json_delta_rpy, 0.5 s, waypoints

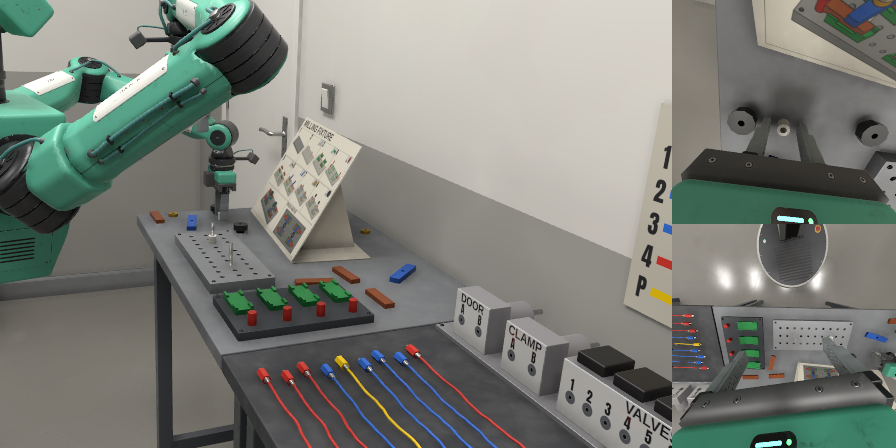R 376 -136 336, 0 0 -100, 0 100 0, 110. L 650 262 17, 0 0 -100, -20 -98 0, 39. Base. Camera -182 -1364 549, 57 77 -29, 81 -58 6

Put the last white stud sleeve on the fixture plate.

{"right": {"position": {"x": 0.2, "y": 0.1, "z": 0.0}}, "left": {"position": {"x": 0.0, "y": 0.4, "z": 13.7}, "grip": 0.08}}
